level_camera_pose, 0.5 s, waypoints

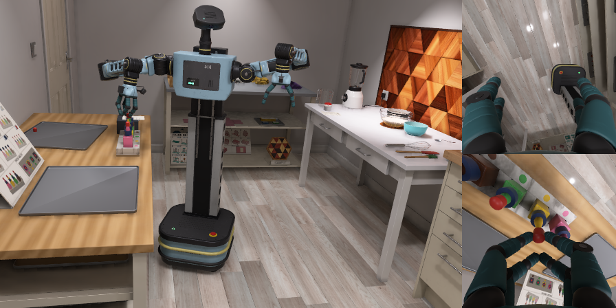R -452 467 1773, -14 98 -15, 74 0 -67, 13, tips 18 -15 130, 19 14 130, -19 7 128, -19 -7 127. L 240 359 1755, 0 100 0, -99 0 15, 112, tips 19 66 131, 19 -66 131, -19 -66 131, -19 66 131. Base. Camera 1482, 2 33 94, 100 -7 0
R387617693486598485574500433013t500500500i500500500m500500500r500500500 L560590689500600500401500515112t500500500i500500500m500500500r500500500 B500500500

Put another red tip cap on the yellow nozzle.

R387620693487598484574499433000t500506498i500489496m500497499r500504498
